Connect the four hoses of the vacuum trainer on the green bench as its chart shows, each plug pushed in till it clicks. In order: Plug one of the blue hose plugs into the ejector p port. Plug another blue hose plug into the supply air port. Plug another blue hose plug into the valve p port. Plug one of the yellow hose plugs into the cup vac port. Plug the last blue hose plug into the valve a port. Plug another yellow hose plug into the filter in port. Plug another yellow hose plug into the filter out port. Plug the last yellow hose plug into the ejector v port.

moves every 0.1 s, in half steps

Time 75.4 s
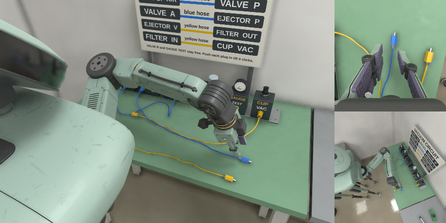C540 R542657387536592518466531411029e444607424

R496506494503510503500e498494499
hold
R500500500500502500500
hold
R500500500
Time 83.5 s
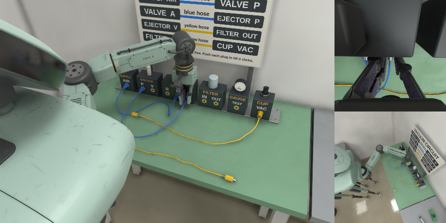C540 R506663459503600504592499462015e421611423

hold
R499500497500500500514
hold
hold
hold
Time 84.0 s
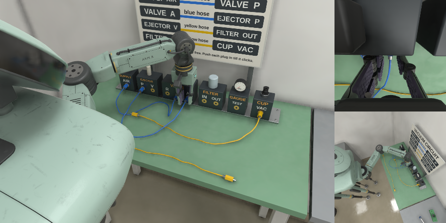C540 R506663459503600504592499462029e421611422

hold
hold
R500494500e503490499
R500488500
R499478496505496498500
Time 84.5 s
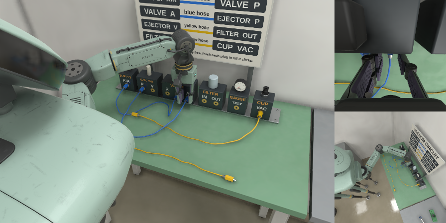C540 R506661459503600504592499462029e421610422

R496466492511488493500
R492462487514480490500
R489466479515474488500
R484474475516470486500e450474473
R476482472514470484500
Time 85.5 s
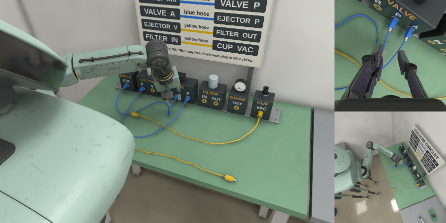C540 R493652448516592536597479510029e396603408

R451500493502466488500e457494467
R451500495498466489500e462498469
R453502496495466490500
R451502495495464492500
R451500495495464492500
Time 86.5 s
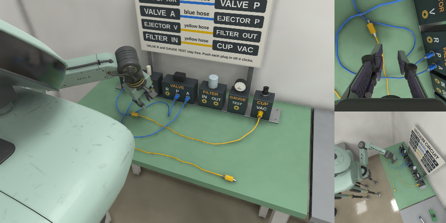C540 R466652444507592539565466568029e377602391

R455514496497466490500
R459518496498466489500
R465520496498466489500
R477516498497474490500e487504483
R485512499498482493500
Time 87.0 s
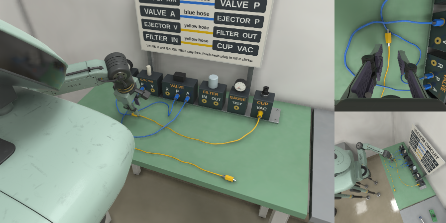C540 R457657444505592539540462584029e371605384

R492506499499490496500
hold
hold
R502504507490500503500
R501510515481498506500
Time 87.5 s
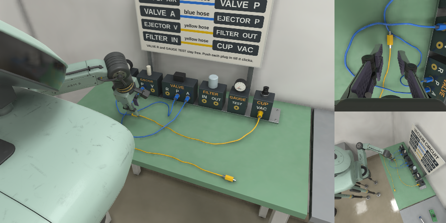C540 R456658444504594535537466586029e371605385

R503522522474498508500
R504530525469500508500
R504536523467500509500
R504540518467500509500e543510552
R502538511474500508500e533508538
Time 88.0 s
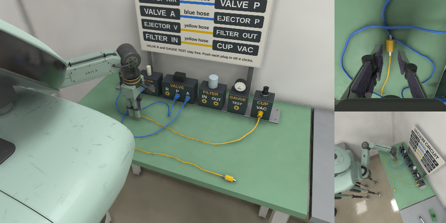C540 R457667450497600506538495592029e381607398

R501532504486500503500
R499522502495500502500
R500512500
hold
R500502500
hold
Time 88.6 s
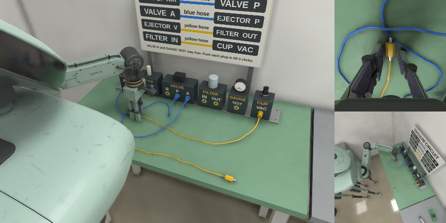C540 R457671451495600502538500592029e384609401

hold
R500500500500500500471
hold
hold
hold
hold
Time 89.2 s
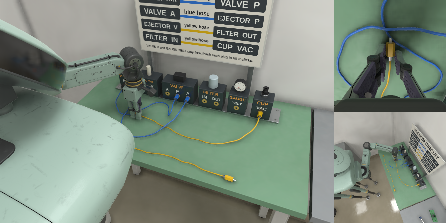C540 R457671451495600502538500592016e383609401

hold
hold
hold
R500494500
R500486500503500499500
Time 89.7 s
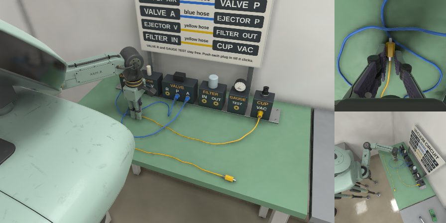C540 R457671451495600502538500592015e383609401

R503470499505504498500
R510456497510512497500
R517450495513520498500
R522452493518526498500e495478485
R531460492520530497500e496482488
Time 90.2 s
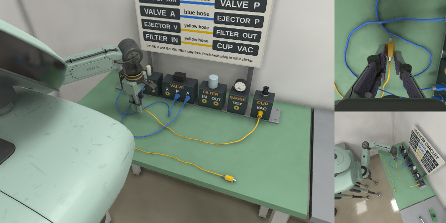C540 R460660450498599513551489586015e382605398

R538470490520530497500e498488493
R545480489520530497500
R546486489520530497500
R549494488520530497500
R551498489520530497500
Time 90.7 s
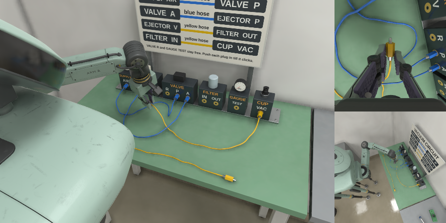C540 R472654447507595531572473564015e383603398

R553500489515532499500
R553500487510534502500e521500518
R555502488507534505500e528496523
R557500489506534506500e533496527
R559500490504534508500e538500531
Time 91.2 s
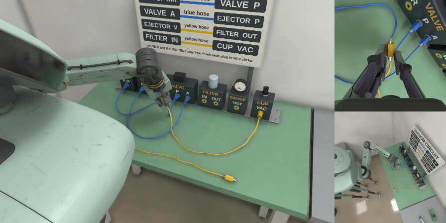C540 R487655444515591537589470536015e389604404

R557500489504534508500e538500529
R558500487501536509500e547498530
R557498489496534511500e553492530
R557500491491532514500
R554502492488530515500
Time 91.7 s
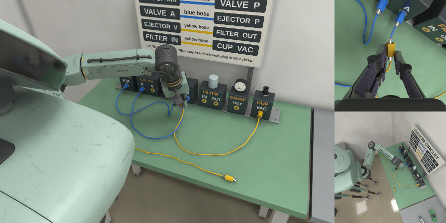C540 R503655441517594530598480507015e403602412

R553506496488530515500
R553510500488532515500
R548518509489532513500
R543524518489530513500
R532526522488530515500e561514520
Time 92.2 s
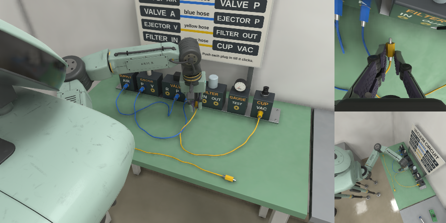C540 R516658442510598515598493479015e421606421

R523526523488530515500e554512515
R516520521491524512500
R509514516493518508500
R503506510497510503500
R501502503
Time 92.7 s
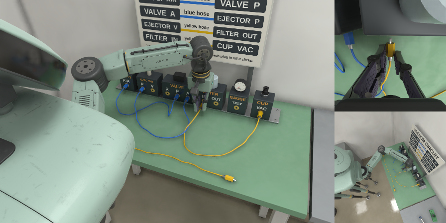C540 R520663447503600505592499460015e431609424

hold
R500500500
hold
hold
R502500507499500502500
R505500515
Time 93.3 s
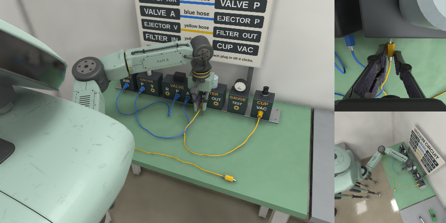C540 R520663448502600505592500460015e431609424

R507500515
R507500511
R505500510
R505500510
R506500513
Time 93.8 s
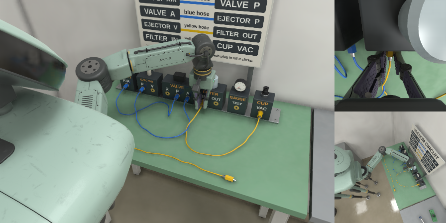C540 R522663451502600504592500460015e434610424

R507500515
R507500517
R508500518
R505500515
R504500512
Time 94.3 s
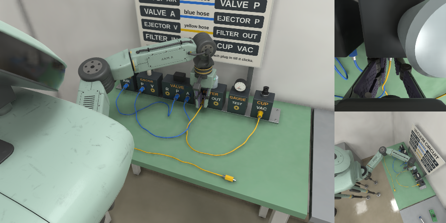C540 R522663452501600503592500460015e436610425

R502500507
R501500503
R498500499
R499500497
R497500497
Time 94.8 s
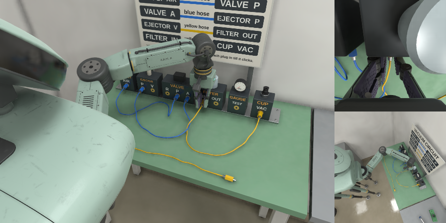C540 R522663452502600505592500460015e434610424

hold
hold
R499500497499500502514
hold
hold
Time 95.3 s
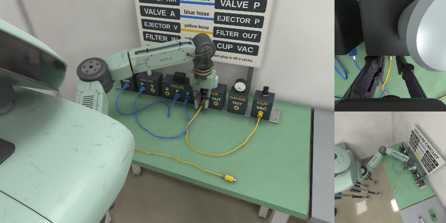C540 R522663452502600505592500460025e434610424

hold
hold
hold
R500496500e499490497
R500488500501500498500
R498476495505504498500
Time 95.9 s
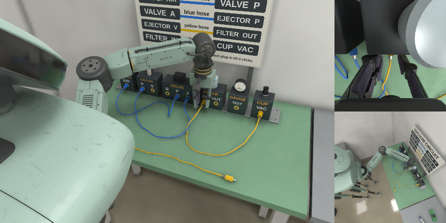C540 R522662452502600505592500460029e434609424

R494466487510512495500
R491462478513522492500
R488466468517528489500
R486474457519530490500e446484485
R488482445520532492500
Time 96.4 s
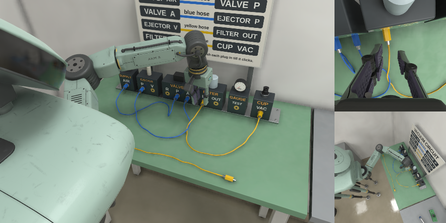C540 R519653445512598518582501443029e423605421

R493490438520532492500
R497496437518530492500
R502500437517530495500e474498490
R506502432516534497500e484494492
R508500431511534500500e492498497
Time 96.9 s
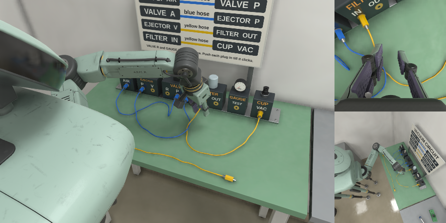C540 R519652427524592530561509422029e415603418

R510500427508536503500e502498501
R510502427504536506500e512496502
R510500425504536508500
R510500425504536508500
R508500424504536508500
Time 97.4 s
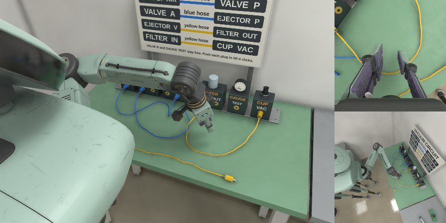C540 R522652407529592526531517406029e418602419

R508500426502536507500
R510500427500538506500e528498506
R511502428500538506500e532496505
R510502425500538506500e536496507
R509506429502536507500
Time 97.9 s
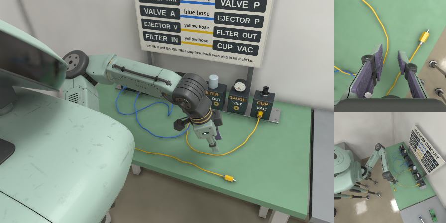C540 R525652387531593517496519402029e427601420

R509512433503536510500
R509516441504536508500
R507518451506534506500
R504514465504528506500
R504510478503520503500
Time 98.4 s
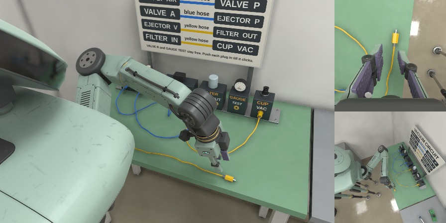C540 R527656372529595512464522409029e439601422

R502506488502510501500
hold
hold
R500500500500500500500
hold
R502502501499500504500
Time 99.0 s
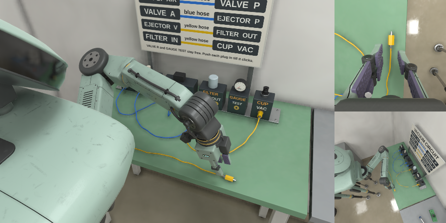C540 R527657370529595511460523411029e440601422

R507506505497500509500
R512516507492500516500
R517526506489500519500
R517536506488500521500e540510502
R515542505489500524500
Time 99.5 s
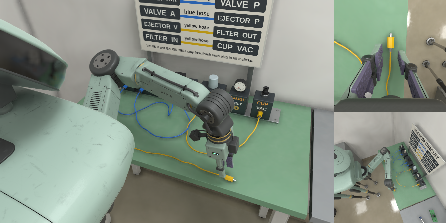C540 R530662372515599504457509410029e448604423

R511538504491500520500
R506534502493500512500
R502528501496500505500
R500518500499500502500
R500510500
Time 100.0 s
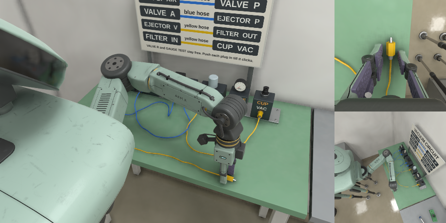C540 R532671372504600498457500410029e454608424

hold
hold
hold
R500500500500500500471
hold
hold
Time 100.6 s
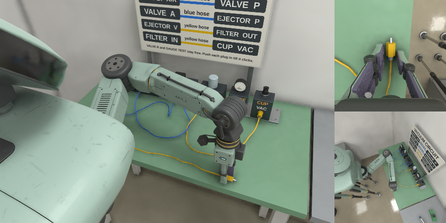C540 R532671372504600498457500410020e454608424

hold
hold
hold
hold
hold
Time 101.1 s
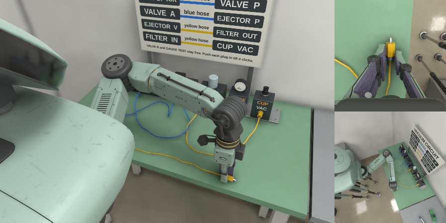C540 R532671372504600498457500410015e454608424

R500494500
R500484500
R499470504501496496500
R498454510503488491500e475472493
R496448516505480487500e462466493
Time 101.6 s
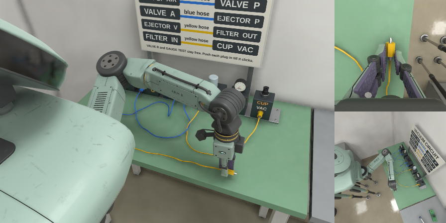C540 R532663374508600500462504407015e452605423

R496450524506472483500
R496462535507470481500e452488497
R495470543507470481500e456514505
R496480547507470481500e457524508
R496488552507468481500
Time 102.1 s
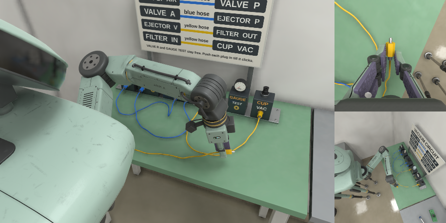C540 R530655384524596511491514401015e439604423

R496494552507468481500
R495498554506468483500
R495502556504470484500
R496502558500468489500
R497500561496466492500e476500496
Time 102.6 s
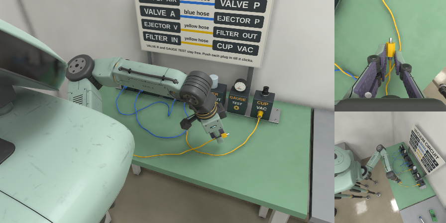C540 R529655400531592522523515404015e428606422

R496498563496464492500e479496494
R497500561496466494500e480500497
R496500563494466494500
R496500563491466497500
R497498561489466500500
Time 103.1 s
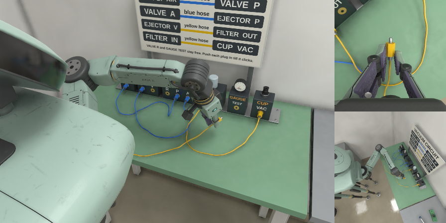C540 R528654417528593525554507416015e423607422

R498500559485466505500
R499502557485468507500
R501506556484468509500e522494504
R503510556484468509500e530496505
R509516552484470509500e534502506
